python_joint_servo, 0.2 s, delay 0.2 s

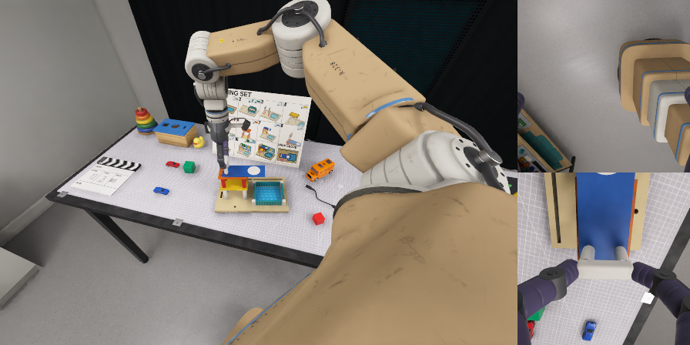R joints 113 33 -126 73 -73 24 -1, 468 -362 952, -1 0 -100, -64 77 1, 38, tips 0 -27 145, 0 28 146. L joints 146 31 -136 86 -84 45 -142, 405 356 1135, 0 0 -100, 0 -100 0, 126, tips 0 75 146, 0 -74 147. Torso joints 503. Base. Head -50 45. Camera 74 -62 1375, 45 -54 -71, -77 -64 0
right.servo_j([1.972, 0.570, -2.197, 1.282, -1.270, 0.426, -0.020])
right.gripper.move(0.038)
right.move_thumb(0.000, -0.027, 0.145)
right.move_index(0.000, 0.028, 0.146)
left.servo_j([2.542, 0.534, -2.374, 1.494, -1.460, 0.787, -2.471])
left.gripper.move(0.126)
left.move_thumb(0.000, 0.075, 0.146)
left.move_index(0.000, -0.074, 0.147)
torso.move(0.503)
base.move(0.000, 0.000, 0.000)
head.move(-0.871, 0.784)

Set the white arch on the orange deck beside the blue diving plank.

right.servo_j([1.956, 0.572, -2.196, 1.279, -1.258, 0.416, -0.018])
right.gripper.move(0.023)
right.move_thumb(0.000, 0.007, 0.131)
right.move_index(0.000, -0.021, 0.118)
head.move(-0.868, 0.783)
